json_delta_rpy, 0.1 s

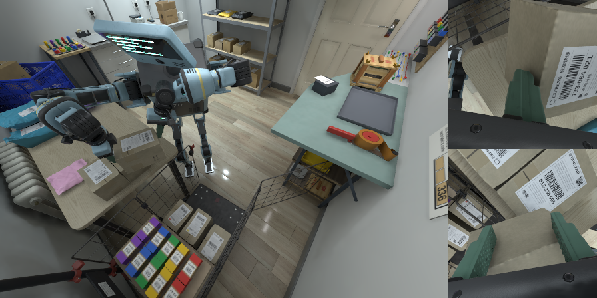R 480 -314 973, -25 -11 -96, -94 -21 27, 65. L 428 -122 982, 4 -40 -92, 13 -91 40, 0. Base. Camera 999 43 1490, -62 15 -77, 25 97 -2

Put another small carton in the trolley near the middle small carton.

{"base": {"forward": 0.8, "left": 0.3, "turn_left": 0.4}}
